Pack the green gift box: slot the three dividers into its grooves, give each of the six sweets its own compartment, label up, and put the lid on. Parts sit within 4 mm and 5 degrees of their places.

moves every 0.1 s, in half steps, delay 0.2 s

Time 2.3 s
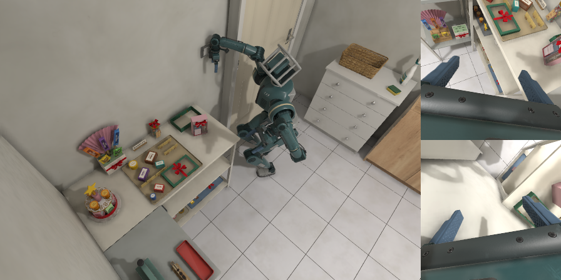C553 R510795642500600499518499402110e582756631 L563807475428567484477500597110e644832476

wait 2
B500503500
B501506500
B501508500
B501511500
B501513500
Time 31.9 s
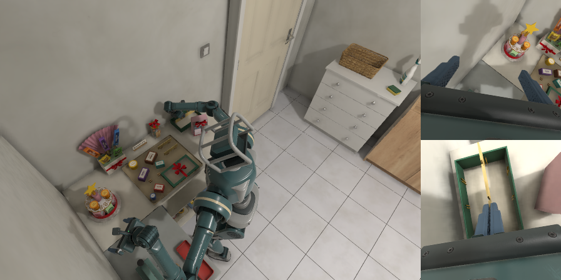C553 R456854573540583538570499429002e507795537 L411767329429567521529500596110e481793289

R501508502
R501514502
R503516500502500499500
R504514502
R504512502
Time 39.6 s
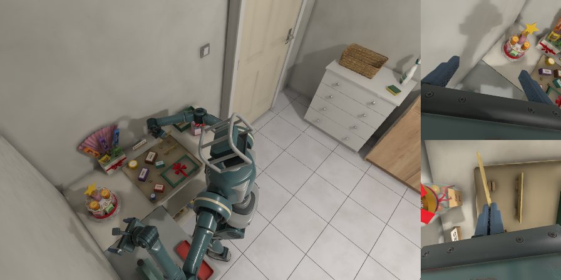C553 R427851521516595525585499448002e493795527 L411767329429567521529500596110e480793289

R542482576512464495500
R538478580512462495500
R535476580510462497500
R535474580509462498500
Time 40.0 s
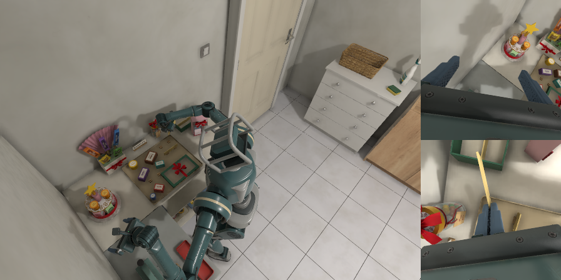C553 R437847537511592537596499473002e505792537 L411768329429567521529500596110e480793289

R538476577503462500500
R542478576497462500500
R546486571494462499500
R548492567490462498500
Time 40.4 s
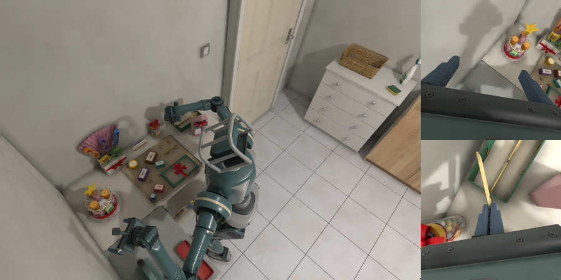C553 R447841556499591542600499505002e521789544 L411767329429567521529500596110e480793289

R552502563487464497500
R554506559485464497500
R556512555485464494500
R556518552485464494500
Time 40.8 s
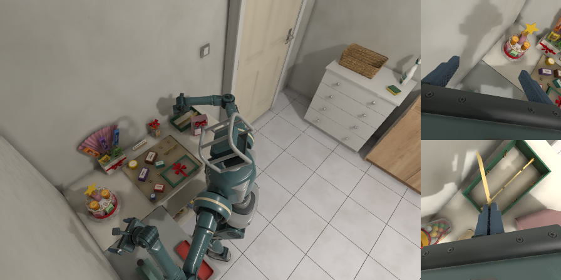C553 R457841569490594532595499532002e537788547 L411767329429567521529500596110e480793289

R559528550486464493500
R559534547488464492500
R550540539491466492500
R541544531495470494500
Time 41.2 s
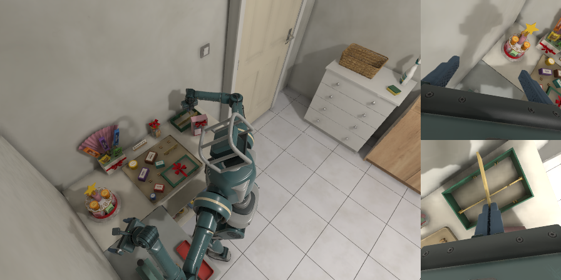C553 R468845579488597520585499553002e547788548 L411767329429567521529500596110e480793289

R527540520497476497500
R513530510499484498500
R505516503
R500506500500498500500
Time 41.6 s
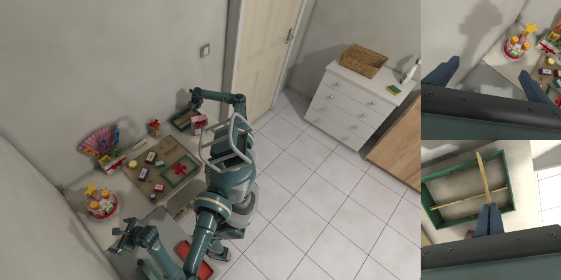C553 R476854584488598513573499569002e550789547 L411767329429567521529500596110e480793289

hold
hold
R500506500
R497514500500498500500
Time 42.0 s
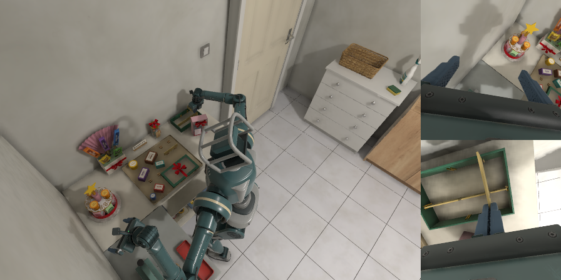C553 R476855585488598513571499570002e550789547 L411767329429567521529500596110e480793289

R496518501
R497514503501500502500
R497510503503500503500
R498508501504500505500
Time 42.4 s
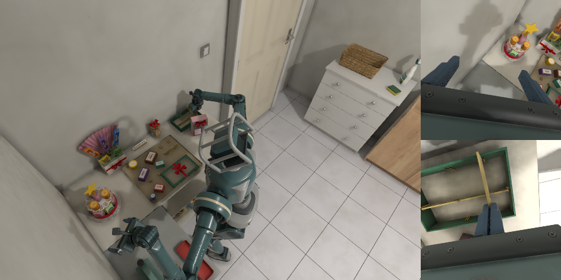C553 R476858585488598514571499570002e549790547 L411767329429567521529500596110e480793289

R498510501507500505500
R500512500508500506500
R502516499505500506500
R502520499
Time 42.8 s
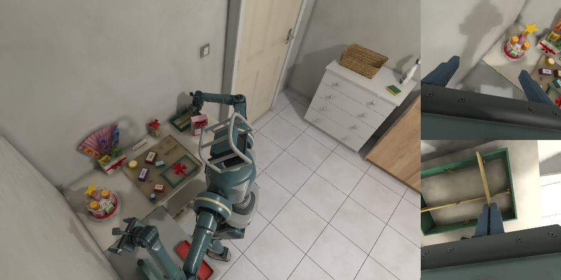C553 R475860585484597518571499571002e551790547 L411767329429567521529500596110e480793289

R502526499
R500530500e493500501
R500530500
R499524498
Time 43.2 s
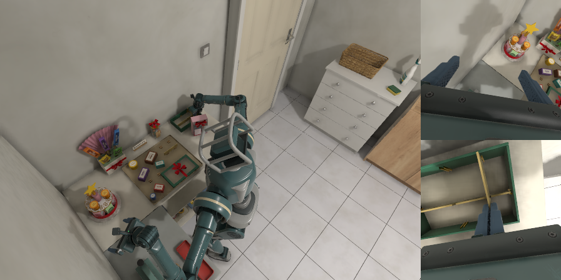C553 R476866585483597518571499570002e551790547 L411767329429567521529500596110e480793289

R502516499
R500506500
hold
hold
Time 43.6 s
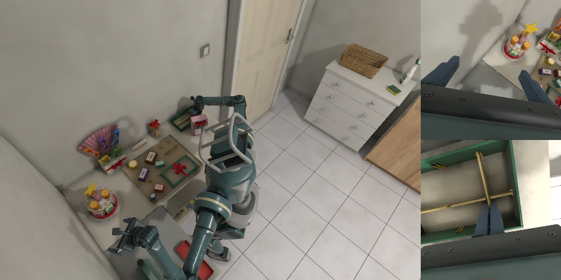C553 R476869585483597518571499570002e550791547 L411767329429567521529500596110e480793289

R500502500500500500512
R500500500
hold
hold
hold
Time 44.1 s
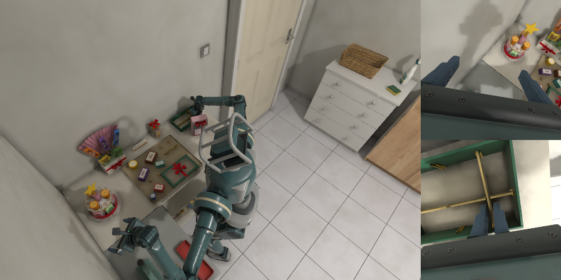C553 R476869585483597518571499570014e550791547 L411768329429567521529500596110e480793289

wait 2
R500486500
R500470500
R498456501
R494450499500496500506
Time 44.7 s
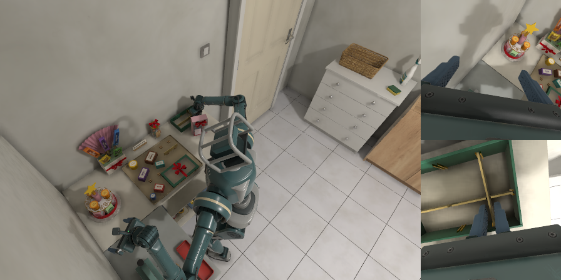C553 R475866585483597518571499570014e551790547 L411767329429567521529500596110e480793289

R478448495501486502500
R459450488503476503500
R445452481504468505500
R438452476505466506500
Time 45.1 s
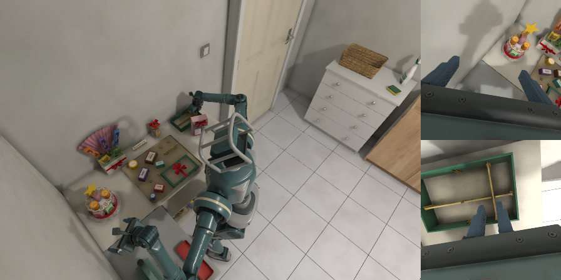C553 R469854583479596517562500579020e551788547 L411767329429567521529500596110e480793289

R436452470506464511500
R437456464506464511500
R440460456506466513500
R442466449506466513500
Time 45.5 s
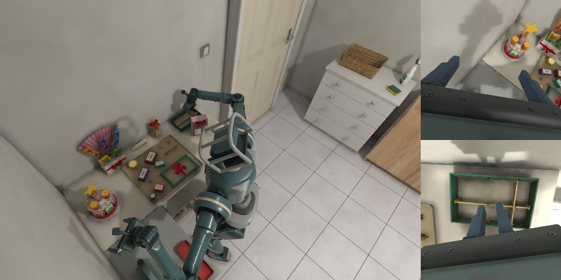C553 R458845578470594515542500591020e546788548 L411767329429567521529500596110e480793289

R449474438503466513500
R455482430502464512500
R463492421502464509500e493494501
R470500416501464507500
